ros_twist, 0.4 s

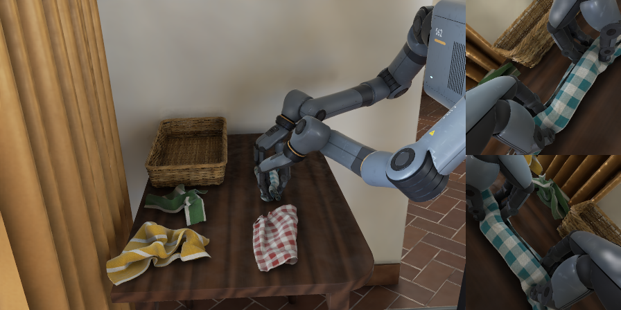R 521 -252 22, 1 0 -100, 94 33 1, 11, tips 18 31 124, 25 62 126, 6 55 124, -13 50 121. L 522 -115 18, 0 0 -100, -92 38 0, 3, tips 17 -35 123, 24 -56 125, 6 -53 124, -13 -49 121. Base. Camera 647 1064 648, -1 -92 -40, -100 3 -4

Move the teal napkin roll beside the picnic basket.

right_twist: {linear: {x: -0.006, y: -0.002, z: 0.020}, angular: {x: 0.00, y: 0.00, z: 0.00}}
right_gripper: {position: 0.000}
right_thumb: {thumb_x: 0.000, thumb_y: 0.000, thumb_z: 0.000}
right_index: {index_x: 0.000, index_y: 0.000, index_z: 0.000}
right_middle: {middle_x: 0.000, middle_y: 0.000, middle_z: 0.000}
right_ring: {ring_x: 0.000, ring_y: 0.000, ring_z: 0.000}
left_twist: {linear: {x: -0.006, y: 0.001, z: 0.020}, angular: {x: 0.00, y: 0.00, z: 0.00}}
left_gripper: {position: 0.000}
left_thumb: {thumb_x: 0.000, thumb_y: 0.000, thumb_z: 0.000}
left_index: {index_x: 0.000, index_y: 0.000, index_z: 0.000}
left_middle: {middle_x: 0.000, middle_y: 0.000, middle_z: 0.000}
left_ring: {ring_x: 0.000, ring_y: 0.000, ring_z: 0.000}
cmd_vel: {linear: {x: 0.000, y: 0.000}, angular: {z: 0.000}}
